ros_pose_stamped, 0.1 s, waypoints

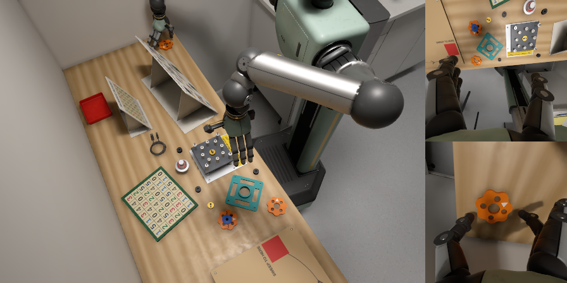R 520 -640 40, 3 1 -100, 88 47 3, 81, tips 0 -51 145, 23 101 131, 0 48 147, -23 99 133. L 439 281 378, 0 0 -100, 0 -100 0, 126, tips 0 76 145, 23 -74 147, 0 -74 147, -23 -74 147. Base. Camera 627 755 1222, -12 -50 -86, -95 30 -4
right_pose: {position: {x: 0.5196, y: -0.6405, z: 0.0403}, orientation: {x: 0.513, y: 0.858, z: 0.012, w: 0.008}}
right_gripper: {position: 0.0812}
right_thumb: {thumb_x: 0.0000, thumb_y: -0.0506, thumb_z: 0.1452}
right_index: {index_x: 0.0230, index_y: 0.1006, index_z: 0.1311}
right_middle: {middle_x: 0.0000, middle_y: 0.0484, middle_z: 0.1469}
right_ring: {ring_x: -0.0230, ring_y: 0.0986, ring_z: 0.1327}
left_pose: {position: {x: 0.4394, y: 0.2807, z: 0.3780}, orientation: {x: 1.000, y: 0.000, z: 0.000, w: 0.001}}
left_gripper: {position: 0.1261}
left_thumb: {thumb_x: 0.0000, thumb_y: 0.0757, thumb_z: 0.1449}
left_index: {index_x: 0.0230, index_y: -0.0741, index_z: 0.1465}
left_middle: {middle_x: 0.0000, middle_y: -0.0741, middle_z: 0.1465}
left_ring: {ring_x: -0.0230, ring_y: -0.0741, ring_z: 0.1465}
base: {forward: 0.0000, left: 0.0000, turn_left: 0.000}

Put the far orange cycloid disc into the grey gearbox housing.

right_pose: {position: {x: 0.5195, y: -0.6407, z: 0.0225}, orientation: {x: 0.509, y: 0.861, z: 0.014, w: 0.008}}
right_gripper: {position: 0.0817}
right_thumb: {thumb_x: 0.0000, thumb_y: -0.0509, thumb_z: 0.1452}
right_index: {index_x: 0.0230, index_y: 0.1036, index_z: 0.1289}
right_middle: {middle_x: 0.0000, middle_y: 0.0487, middle_z: 0.1469}
right_ring: {ring_x: -0.0230, ring_y: 0.1023, ring_z: 0.1293}
left_pose: {position: {x: 0.4395, y: 0.2809, z: 0.3780}, orientation: {x: 1.000, y: 0.000, z: -0.001, w: -0.001}}
base: {forward: -0.0003, left: 0.0005, turn_left: 0.000}
